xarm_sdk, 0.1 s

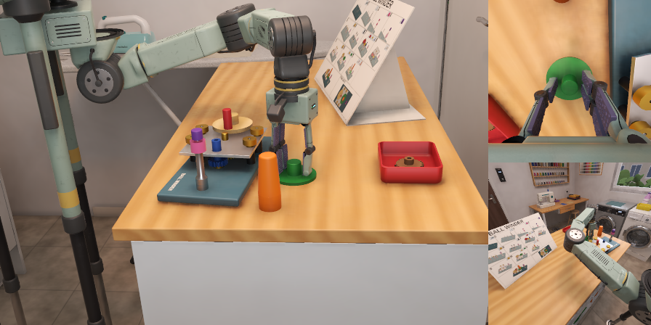R 563 -459 27, 0 0 -100, -74 67 0, 42. Base. Camera 253 -1428 473, 20 90 -40, 97 -24 -6
arm.set_servo_cartesian([563.3, -459.3, 27.0, 179.9, -0.1, -132.2])
arm.set_gripper_position(298)
base.move(0.0, 0.0, 0.0)

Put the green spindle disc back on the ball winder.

arm.set_servo_cartesian([562.8, -459.7, 26.7, 179.7, 0.0, -132.2])
arm.set_gripper_position(135)
base.move(0.0, -0.1, 0.0)
